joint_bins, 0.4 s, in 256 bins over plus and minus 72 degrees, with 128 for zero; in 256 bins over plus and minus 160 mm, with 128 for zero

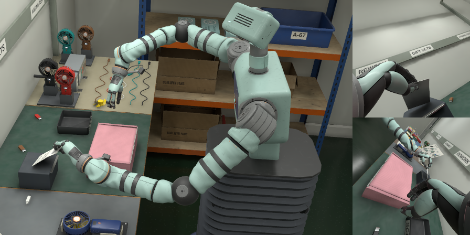R joints 84 63 -77 90 126 -56 -17, 560 -158 162, 0 0 -100, 39 92 0, 26, tips 13 20 105, 17 58 105, 3 59 105. L joints 45 27 -23 64 -19 13 66, 715 142 144, 69 -56 -46, -54 4 -84, 0, tips 13 -34 104, 18 -44 105, 4 -46 105. Torso joints 228. Base. Camera 341 1497 1162, -1 -85 -53, -100 -3 7

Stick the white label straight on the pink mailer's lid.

128 128 128 128 128 128 128 82 128 128 128 128 128 128 128 128 128 116 129 126 162 133 104 133 0 128 127 128 128 129 128 128 129 128 128 128 128 128
